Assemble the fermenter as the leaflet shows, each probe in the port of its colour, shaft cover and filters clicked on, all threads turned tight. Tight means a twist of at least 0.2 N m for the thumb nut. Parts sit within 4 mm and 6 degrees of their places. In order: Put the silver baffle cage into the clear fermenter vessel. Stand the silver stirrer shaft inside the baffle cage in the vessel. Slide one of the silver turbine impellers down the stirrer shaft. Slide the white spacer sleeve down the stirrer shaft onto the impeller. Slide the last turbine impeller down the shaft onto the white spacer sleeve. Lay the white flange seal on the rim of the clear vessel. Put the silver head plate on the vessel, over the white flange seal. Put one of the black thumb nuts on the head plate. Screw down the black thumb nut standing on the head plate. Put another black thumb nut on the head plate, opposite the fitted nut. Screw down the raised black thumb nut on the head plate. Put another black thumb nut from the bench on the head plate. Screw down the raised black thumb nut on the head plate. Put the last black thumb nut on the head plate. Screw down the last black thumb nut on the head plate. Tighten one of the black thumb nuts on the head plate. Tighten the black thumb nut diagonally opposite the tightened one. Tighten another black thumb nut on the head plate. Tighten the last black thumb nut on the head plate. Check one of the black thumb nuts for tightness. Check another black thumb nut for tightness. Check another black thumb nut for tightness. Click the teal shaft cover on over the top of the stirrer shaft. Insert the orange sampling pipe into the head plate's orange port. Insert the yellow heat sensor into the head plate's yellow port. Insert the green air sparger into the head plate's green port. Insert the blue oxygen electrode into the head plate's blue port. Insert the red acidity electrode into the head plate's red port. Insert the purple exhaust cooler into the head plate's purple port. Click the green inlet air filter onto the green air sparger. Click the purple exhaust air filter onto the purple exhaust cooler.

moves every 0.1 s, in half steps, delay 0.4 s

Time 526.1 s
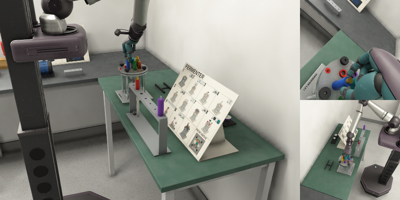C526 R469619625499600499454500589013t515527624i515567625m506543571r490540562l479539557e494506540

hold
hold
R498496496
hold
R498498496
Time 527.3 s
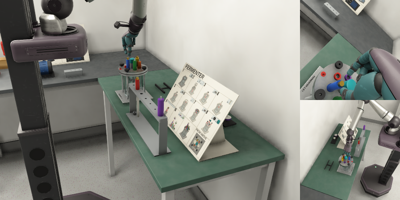C526 R469609625499600499454500589016t515525624i515569625m506543574r490540566l479539560e492499537

R529504361
R528506359500500500500
R529506358
R529506358
R530504359
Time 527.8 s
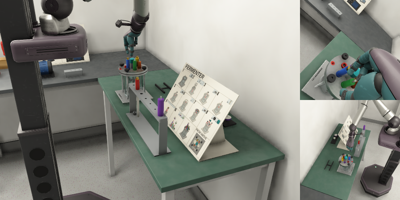C526 R473606609500600500455500589018t515524624i515570626m506543574r490540566l479539560e491496519

R529506361500500500500
R527512369
R524518383
R516528415
R509532448
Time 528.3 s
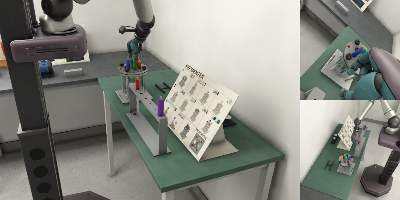C526 R480607582500600500455500589018t515524624i515570626m506543574r490540566l479539560e484498492

R502528476
hold
hold
hold
hold
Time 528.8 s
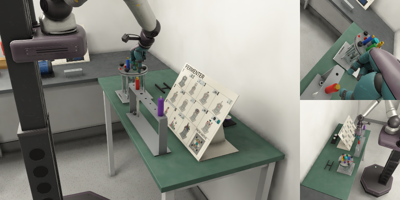C526 R484611561500600500455499589018t515524624i515570626m506543574r490540566l479539560e475502476

hold
hold
R499498502
R497500503
hold
R497500503
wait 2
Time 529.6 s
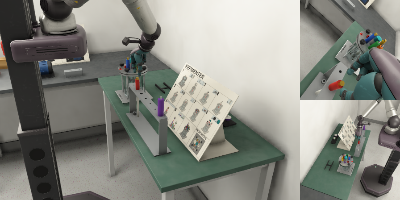C526 R485613560500600500455500589018t515524624i515570626m506543574r490540566l479539560e476504475

hold
R497512500501500498500
R497526500
R498538499
R500542500t501505500i500495500
R497540500
R497532500t500505500i500495500
